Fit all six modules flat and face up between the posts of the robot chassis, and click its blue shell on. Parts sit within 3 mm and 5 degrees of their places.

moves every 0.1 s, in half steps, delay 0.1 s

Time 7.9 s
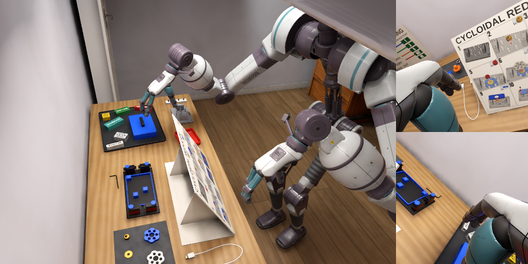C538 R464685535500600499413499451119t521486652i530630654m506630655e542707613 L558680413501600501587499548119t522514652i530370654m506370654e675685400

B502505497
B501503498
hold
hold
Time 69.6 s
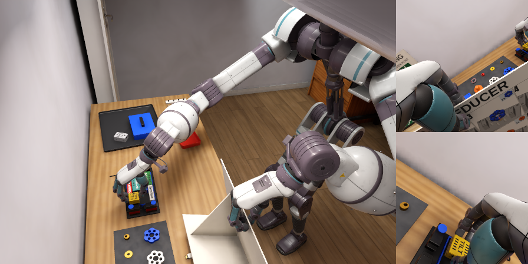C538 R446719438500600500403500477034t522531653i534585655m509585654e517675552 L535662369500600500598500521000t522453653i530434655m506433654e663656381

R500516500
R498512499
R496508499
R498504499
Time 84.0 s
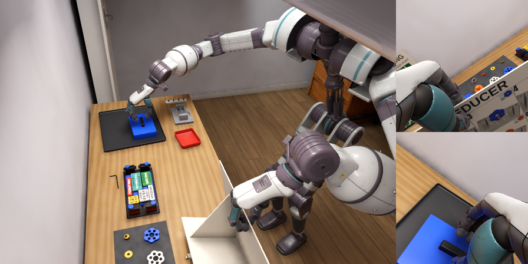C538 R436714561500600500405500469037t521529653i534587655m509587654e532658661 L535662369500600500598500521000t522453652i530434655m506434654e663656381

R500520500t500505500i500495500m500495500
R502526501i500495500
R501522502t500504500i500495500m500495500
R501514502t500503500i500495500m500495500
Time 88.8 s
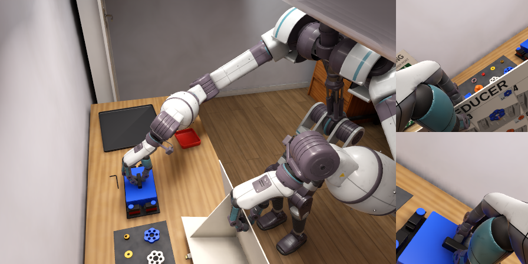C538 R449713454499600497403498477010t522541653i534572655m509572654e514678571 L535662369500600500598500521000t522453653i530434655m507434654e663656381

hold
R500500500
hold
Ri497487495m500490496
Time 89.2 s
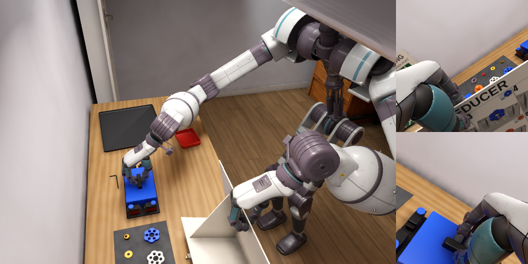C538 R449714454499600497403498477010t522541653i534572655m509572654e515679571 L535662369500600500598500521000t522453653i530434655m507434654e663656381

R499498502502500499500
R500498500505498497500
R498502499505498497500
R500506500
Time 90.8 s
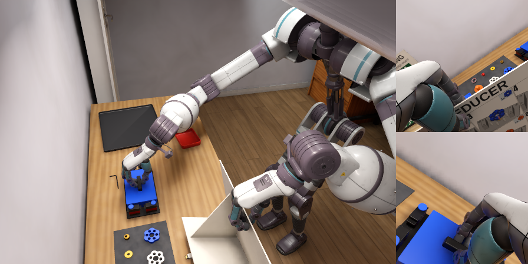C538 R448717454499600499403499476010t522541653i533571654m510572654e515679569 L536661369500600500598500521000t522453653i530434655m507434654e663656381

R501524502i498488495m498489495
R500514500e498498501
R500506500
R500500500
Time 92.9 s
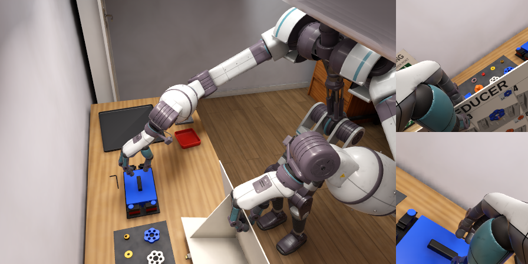C538 R448705459500600500403499476034t521530653i533584655m508585654e512675574 L535662369500600500598500521000t522453653i530434655m507434654e663656381

R495492612t500490500i500510500m501510500e500502601
R494494610t500494500e504500602
R496498611
R496500611
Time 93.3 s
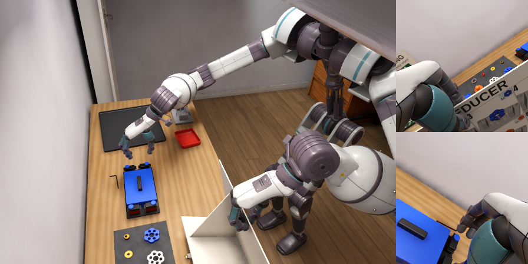C538 R447702483499600499403499476059t521518653i534598654m509598654e512675594 L535662369500600500598500521000t522453653i530434655m507434654e663656381

R496500611
R494498610
R494500610e519480600
R494500610e520476598
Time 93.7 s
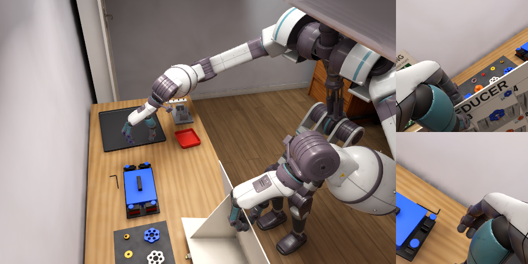C538 R446702505500600499403499476060t521518653i534598654m509598654e515675614 L535662369500600500598500521000t522453653i530434655m507434654e663656381

R495498604e523474593
R496500594e524478583
R495496573
R498502553
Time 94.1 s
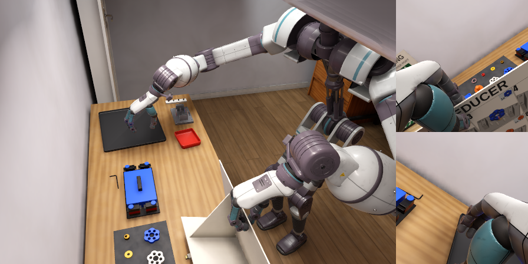C538 R444702523500600500403499476060t521518653i534598654m509598654e520670634 L535662369500600500598500521000t522453653i530434655m507434654e663656381

R499500529
hold
hold
hold
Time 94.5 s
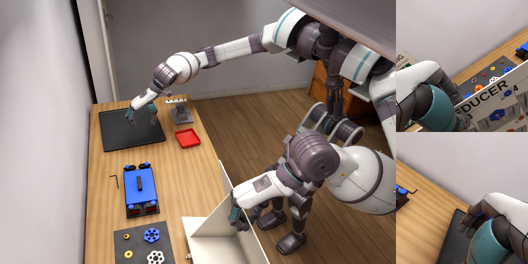C538 R444702530500600500403500476060t521518653i534598654m509598654e522668640 L535662369500600500598500521000t522453653i530434655m507434654e663656381

L500470500t502490497i499507497m500504498
L499444502
L497428510
L496440524
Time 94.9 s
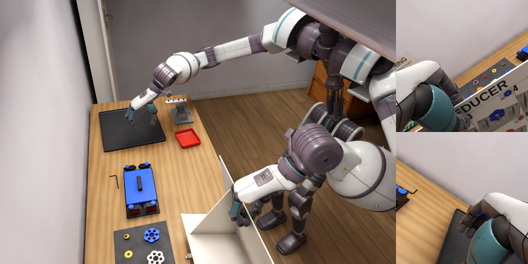C538 R444702530500600500403500476060t521518653i534598654m509598654e522668640 L535657369500600500598500521000t522453653i529434655m506434654e661654380

L487460557
L479480588
L473496611
L469496616
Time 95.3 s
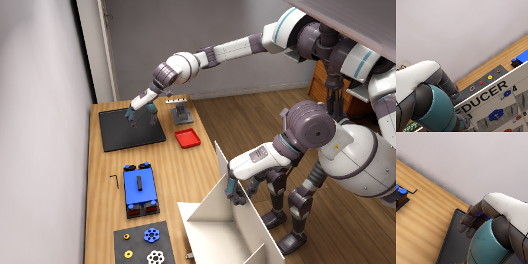C538 R444702530500600500403500476060t521518653i534598654m509598654e522668640 L532648382500600500598500521000t522453653i529434655m506434654e655653380

L470496620
L470498620
L471498618502500501500
L471498618
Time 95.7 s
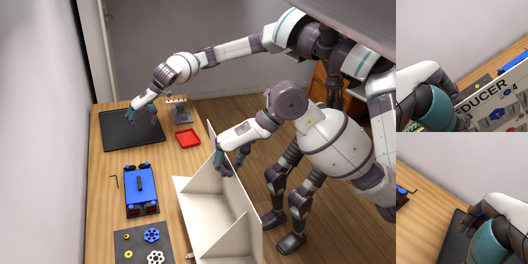C538 R444702530500600500403500476060t521518653i534598654m509598654e522668640 L526648406500600499598500521000t522453653i529434654m506434654e645656383

L471498618e428508522
L470500620e425508526
L471502617e424508530
L472506615
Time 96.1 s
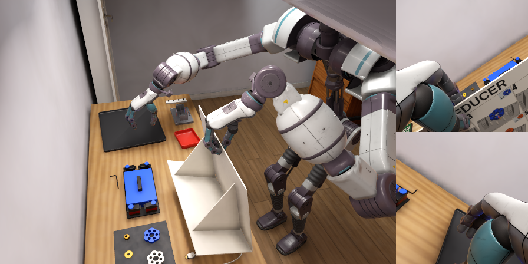C538 R444702530500600500403500476060t521518653i534598654m509598654e522668640 L520648429500600500598500521000t522453653i529434654m506434654e630658387

L475510603
L478516591
L484528568
L490540547
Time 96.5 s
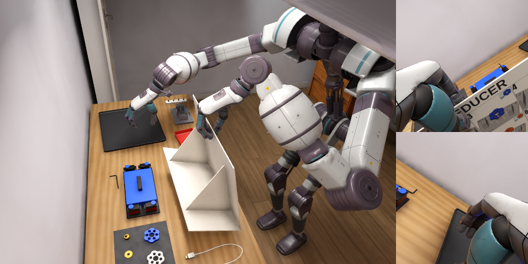C538 R444702530500600500403500476060t521518653i534598654m509598654e522668640 L515651450500600500598500521000t522453653i529434654m506434654e616661395

L496546522
L500544506
L501526498
hold
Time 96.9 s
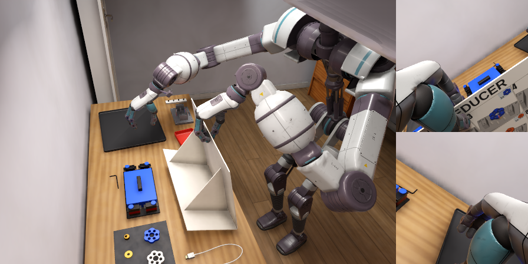C538 R444702530500600500403500476060t521518653i534598654m509598654e522668640 L514660454500600500598500521000t522453653i529434654m506434654e615666398

hold
hold
hold
L501508511500508500500
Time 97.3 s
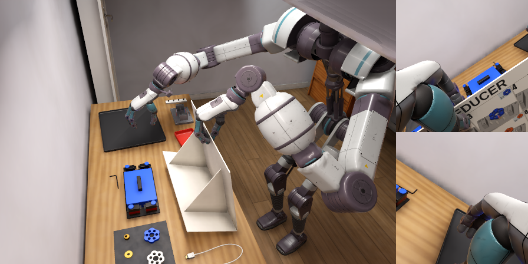C538 R444702530500600500403500476060t521518653i534598654m509598654e522668640 L514660454500600500598500521000t522453653i529434654m506434654e616667398

L503518519500512500500
L502524517500510500500
L500524508
L496522501t500490497
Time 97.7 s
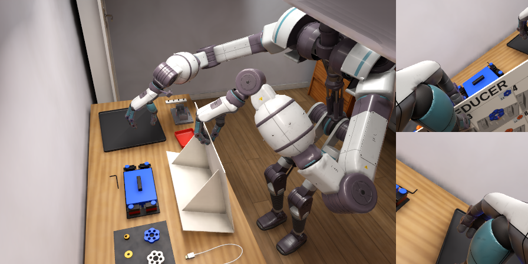C538 R444702530500600500403500476060t521518653i534598654m509598654e522668640 L515664456500600500599500515000t522453653i529434654m506434654e617669398

L489518495
L467514485
L444516479
L429524473
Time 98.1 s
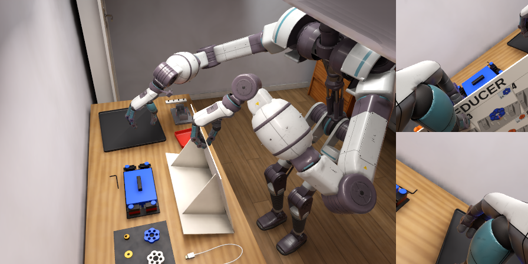C538 R444702530500600500403500476060t521518653i534598654m509598654e522668640 L510668455500600500599500515000t522453653i529433654m506434654e617670399

L427530472e477498510
L438528475
L455522482
L478512490
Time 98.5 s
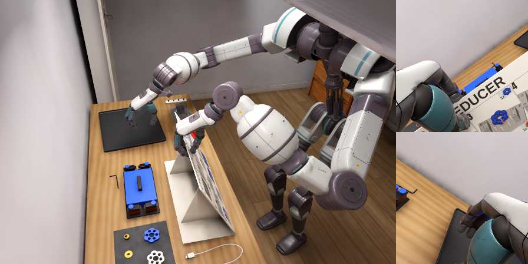C538 R444702530500600500403500476060t521518653i534598654m509598654e522668640 L497673450501600500599498515000t522453653i529432655m506434654e612670401

hold
hold
hold
L498504499t500495499i500505499m500502499
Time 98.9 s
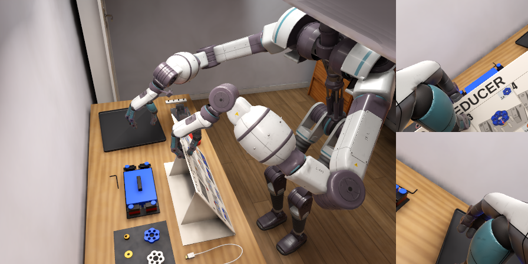C538 R444702530500600500403500476060t521518653i534598654m509598654e522668640 L495674449502600500599498516000t522453653i529431655m506434654e610670402

Lt500501500i500501500m500501500
R500500500 Li500500499m500499500
Lt500501500i500501499
Li500500499m500498500
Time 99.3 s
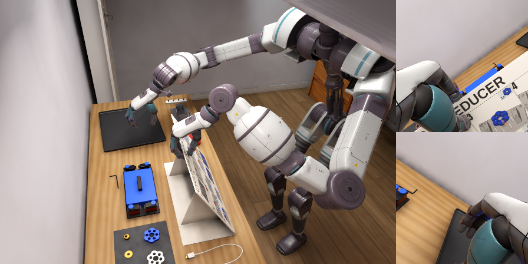C538 R444702530500600500403500476060t521518653i534598654m509598654e522668640 L495674449501600500599499516004t522455653i529429655m506433654e610670402

Lt500501500i500499500m500498500
Lt500505500i500495500m500495500
Lt499510500i500490500m500490500
L500500500t499514499i500488499m500488500
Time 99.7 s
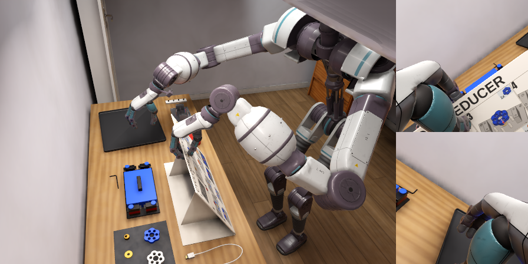C538 R444702530500600500403500476060t521518653i534598654m509598654e522668640 L495674449500600500599500515010t522458653i529426655m506429654e611670402

Lt499512500i500489499m500487500
Lt500510500i500492500m500489500
Lt500504500
Lt500502500
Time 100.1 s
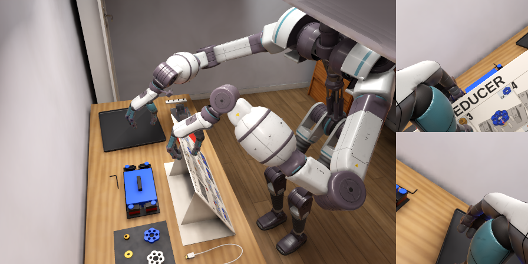C538 R444702530500600500403500476060t521518653i534598654m509598654e522668640 L495674449500600500599500515038t521472653i529413654m506414654e611670402

hold
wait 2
L498496499
L494488498
L488474497
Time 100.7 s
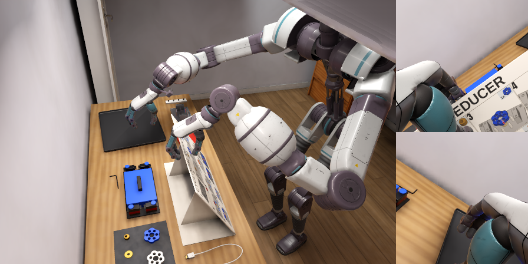C538 R444702530500600500403500476060t521518653i534598654m509598654e522668640 L495674449500600500599500515040t521473653i529412655m506412654e611670402

L481458495
L481444495
L488434499
L509432504
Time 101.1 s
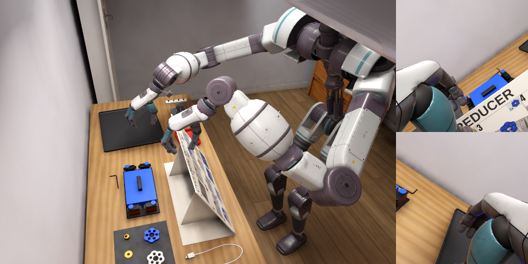C538 R444702530500600500403500476060t521518653i534598654m509598654e522668640 L492667448500600500599500515040t521473653i529412655m506412654e606666403

L537440508
L555456512
L563472512e524492481
L549486511e523496485
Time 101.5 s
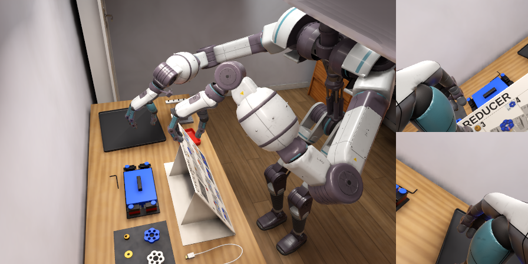C538 R444702530500600500403500476060t521518653i534598654m509598654e522668640 L497655450500600500599501515040t521473653i529412655m506412654e605662401

L526496505
L505502503
hold
hold
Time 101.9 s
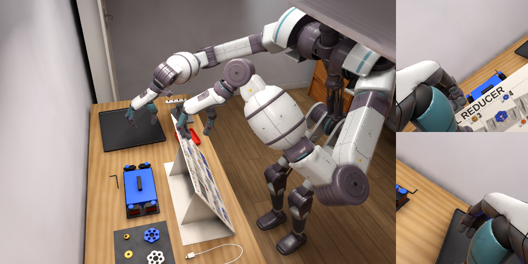C538 R444702530500600500403500476060t521518653i534598654m509598654e522668640 L504653451500600500599500515040t521473653i529412655m506412654e608661399

hold
hold
hold
hold
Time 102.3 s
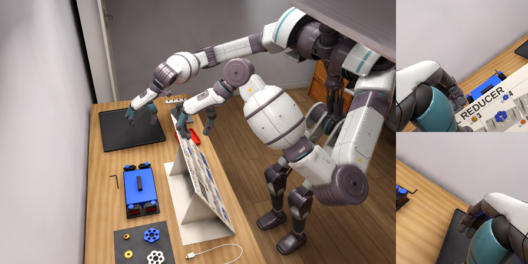C538 R444702530500600500403500476060t521518653i534598654m509598654e522668640 L504653451500600500599500515040t521473653i529412655m506412654e608661399

hold
hold
hold
hold
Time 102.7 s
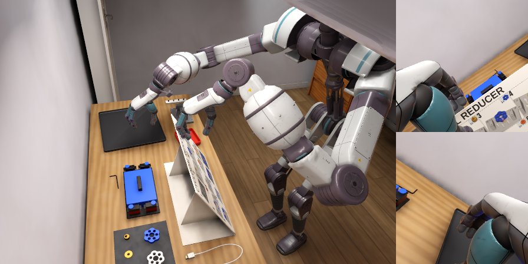C538 R444702530500600500403500476060t521518653i534598654m509598654e522668640 L504653451500600500599500515040t521473653i529412655m506412654e608661399

hold
hold
hold
hold
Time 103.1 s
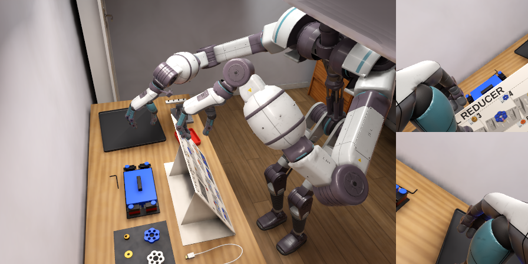C538 R444702530500600500403500476060t521518653i534598654m509598654e522668640 L504653451500600500599500515040t521473653i529412655m506412654e608661399

done
